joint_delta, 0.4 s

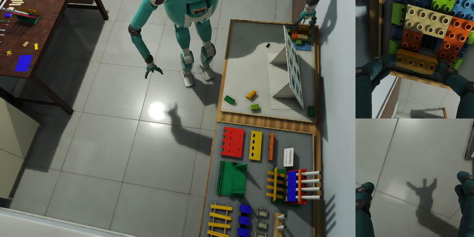R joints 8 44 -59 58 -150 17 131, 72 -418 339, 0 -1 -100, 1 100 -1, 126, tips 0 -75 146, 12 74 147, -12 74 147. L joints 105 99 -112 75 -73 65 -116, 442 634 858, -1 12 -99, -33 -94 -11, 68, tips 0 41 145, 12 -39 150, -12 -48 147. Torso joints 426. Base. Camera 1446 -428 2304, -41 4 -91, 31 95 -10

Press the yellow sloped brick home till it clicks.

R500500500500500501500500i500500500m500500500 L516510521475498534476515t500507500i500489497m500497500 B500500500
